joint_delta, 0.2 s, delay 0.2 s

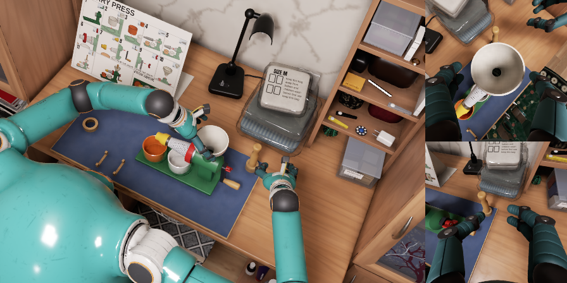R joints -4 83 20 121 77 -39 99, 495 -381 206, 73 30 -61, 38 -93 0, 38, tips 0 -28 146, 12 27 146, -12 27 147. L joints 92 14 -45 103 51 -96 131, 452 -171 260, 37 -43 -82, -75 -66 0, 118, tips 0 68 145, 12 -67 147, -12 -67 147. Torso joints 437. Base. Camera -270 -451 1442, 51 18 -84, 45 -89 8

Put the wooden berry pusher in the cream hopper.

R697495280463489519470503t500498500i500502500m500502500 L486611561621579467538501t500501500i500500500m500500500 B500500500
